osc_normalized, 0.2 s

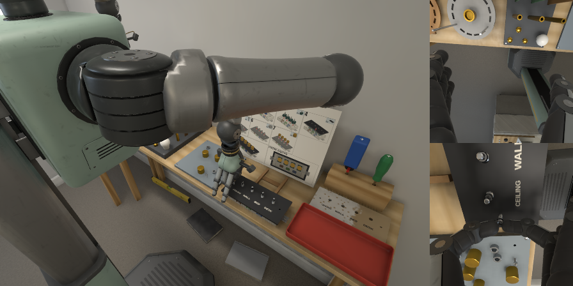R 386 -161 38, 4 -4 -100, -100 0 -4, 3, tips 0 -12 129, 23 89 140, 0 8 130, -23 84 143. L 389 388 349, 0 0 -100, 0 -100 0, 126, tips 0 76 145, 23 -74 147, 0 -74 147, -23 -74 147. Base. Camera -64 -496 654, 58 54 -61, 64 -77 -6

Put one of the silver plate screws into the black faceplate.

[0.002, -0.002, -0.018, 0.000, 0.000, 0.000, 1.00, 0.000, 0.000, 0.000, 0.000, 0.000, 0.000, 0.000, 0.000, 0.000, 0.000, 0.000, 0.000, 0.000, 0.000, 0.000, 0.000, 0.000, 0.000, -1.00, 0.000, 0.000, 0.000, 0.000, 0.000, 0.000, 0.000, 0.000, 0.000, 0.000, 0.000, 0.000, 0.000, 0.000, 0.000]
